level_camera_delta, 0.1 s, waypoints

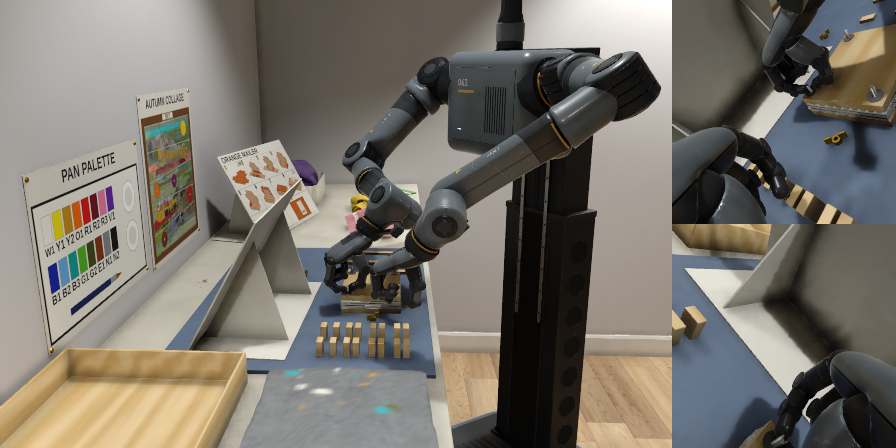R 7 506 1330, 0 100 0, -99 0 -17, 2, tips 16 29 107, 24 51 108, 6 44 65, -13 42 58. L 104 469 1150, 0 100 0, 84 0 -55, 12, tips 17 -27 108, 26 -66 109, 6 -44 75, -13 -40 67. Base. Camera 557, -1 26 97, 100 2 0

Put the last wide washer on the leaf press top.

R500500500501501500505t500496500i500505500m500499501r500500500 L500500500500500500499t500500501i500500500m500500500r500500500 B500500501
